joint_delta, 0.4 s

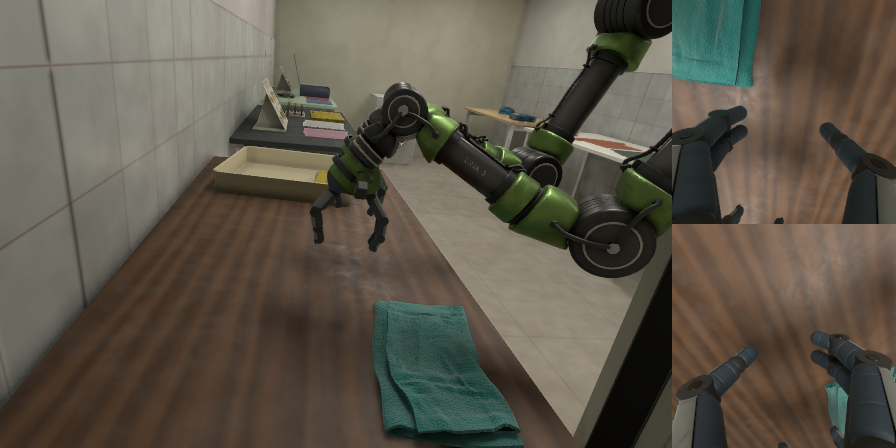R joints -17 16 101 -16 -80 -157, 594 -91 951, 0 0 -100, -99 14 0, 58, tips 0 -38 145, 12 37 147, -12 37 146. L joints -17 16 102 -16 -80 -158, 593 101 951, 0 0 -100, 99 15 0, 80, tips 0 49 146, 12 -48 147, -12 -48 147. Torso joints 661. Base. Camera 552 779 1249, 9 -92 -37, -99 -13 10

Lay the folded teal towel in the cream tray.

R501500500501501499499t500500500i500500500m500500500 L499501498499500501499t500500500i500499500m500500500 B451598525
